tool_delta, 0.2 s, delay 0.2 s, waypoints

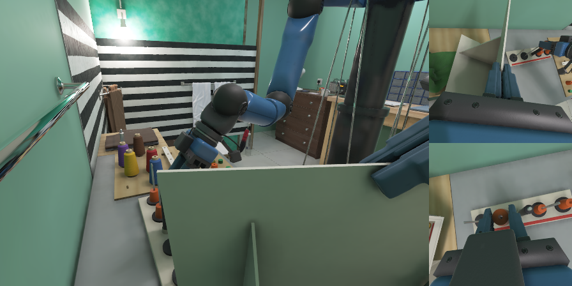R -91 257 410, -56 79 -24, -41 -1 91, 30. L 152 90 167, -72 69 10, -4 -18 98, 7. Base. Camera 443, 1 36 93, 100 -2 0

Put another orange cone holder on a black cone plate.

R501497505501500499470 L500501499499500500493 B500500500
